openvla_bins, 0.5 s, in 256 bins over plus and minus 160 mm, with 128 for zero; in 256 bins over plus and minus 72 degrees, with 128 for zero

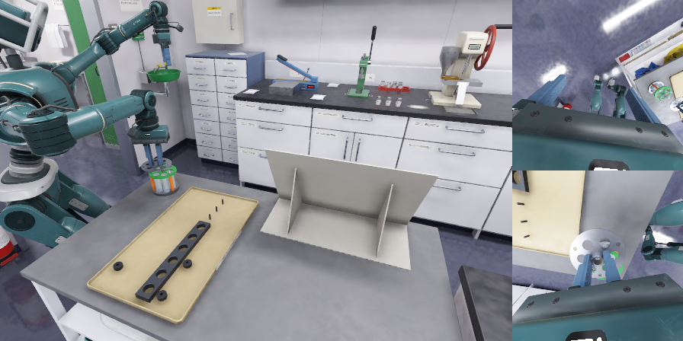R -341 -32 955, 2 88 48, -100 4 -4, 21. L -412 -505 1300, 2 87 49, 38 45 -81, 110. Base. Camera 592, -2 -87 -49

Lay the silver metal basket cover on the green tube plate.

120 107 173 128 128 128 26 128 128 128 128 128 128 255 128 128 128
